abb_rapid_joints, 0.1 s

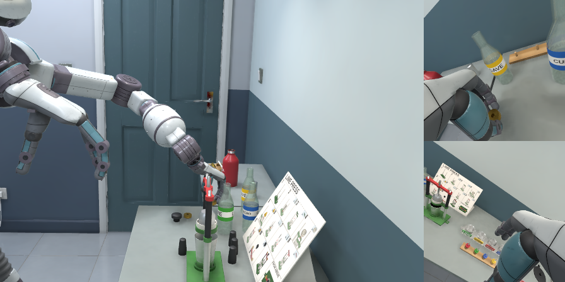R joints -1 65 59 129 79 -98 17, 432 -542 445, 0 0 -100, 100 0 0, 119, tips 21 -14 152, 30 130 154, 6 130 155. L joints 95 44 -103 95 38 -72 102, 780 251 55, 1 0 -100, -83 -56 0, 20, tips 22 -39 152, 30 -80 154, 5 -79 154. Torso joints 510. Base. Camera 658 -1318 702, 7 97 -25, 100 -6 4
T_ROB_R: MoveAbsJ [-1.4,64.8,58.7,129.1,78.9,-97.5,16.9], vmax, fine, tool0;
T_ROB_R: g_MoveTo 119.0;
T_ROB_R: Set_thumb [21.3,-13.5,151.9];
T_ROB_R: Set_index [30.0,129.6,153.6];
T_ROB_R: Set_middle [5.7,130.2,154.5];
T_ROB_L: MoveAbsJ [95.0,43.8,-102.6,94.8,38.0,-72.2,101.9], vmax, fine, tool0;
T_ROB_L: g_MoveTo 20.4;
T_ROB_L: Set_thumb [21.7,-38.6,152.4];
T_ROB_L: Set_index [29.7,-80.3,154.3];
T_ROB_L: Set_middle [5.4,-78.6,153.5];
Set_torso [509.5];
Set_base [0.0,0.0,0.0];

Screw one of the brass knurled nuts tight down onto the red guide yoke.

T_ROB_R: MoveAbsJ [-1.5,64.7,58.4,129.0,78.8,-97.4,16.8], vmax, fine, tool0;
T_ROB_L: MoveAbsJ [97.1,42.6,-100.2,95.8,42.3,-81.8,107.0], vmax, fine, tool0;
T_ROB_L: g_MoveTo 5.8;
T_ROB_L: Set_thumb [22.7,-49.9,149.4];
T_ROB_L: Set_index [29.3,-71.6,152.1];
T_ROB_L: Set_middle [5.7,-76.5,152.8];
Set_torso [510.6];
Set_base [0.1,0.0,0.0];
